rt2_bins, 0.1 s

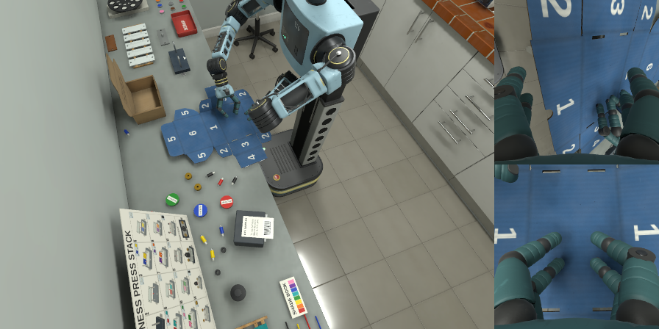R 376 -25 889, -3 61 -79, 100 5 0, 32, tips 19 -24 131, 19 24 131, -19 25 131, -19 -24 131. L 260 55 899, 62 4 -79, 79 3 62, 112, tips 19 66 131, 19 -66 131, -19 -66 131, -19 65 131. Base. Camera 547 744 1883, -14 -43 -89, -94 34 -2

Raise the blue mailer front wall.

0 128 128 128 128 128 128 182 128 128 128 128 128 128 128 128 128 128 128 128 133 128 128 129 122 128 0 128 128 128 128 128 128 128 128 128 128 129 128 128 128 128
